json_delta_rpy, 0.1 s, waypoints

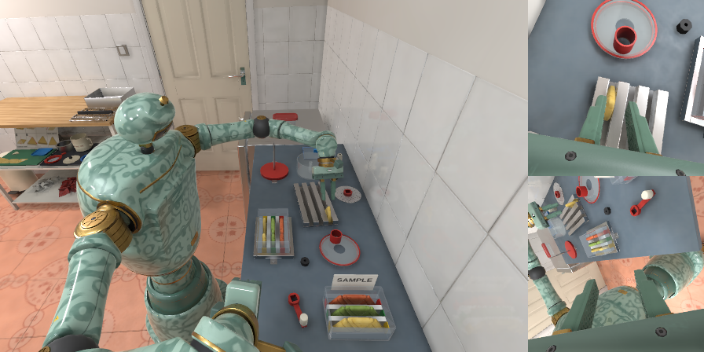R 483 -348 307, -2 71 -71, 0 -71 -71, 46. L 639 210 105, 13 -48 -87, -96 -26 0, 25. Base. Camera 574 -596 790, -18 78 -59, 98 20 -4

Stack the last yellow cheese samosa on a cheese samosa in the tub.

{"right": {"position": {"x": 0.0, "y": 0.1, "z": -0.4}, "rotation": {"roll": 0.3, "pitch": 0.5, "yaw": -0.1}}, "left": {"position": {"x": 1.7, "y": -0.1, "z": -0.2}, "rotation": {"roll": -0.2, "pitch": -0.4, "yaw": 0.1}}, "base": {"forward": 0.1, "left": -0.7, "turn_left": 0.0}}
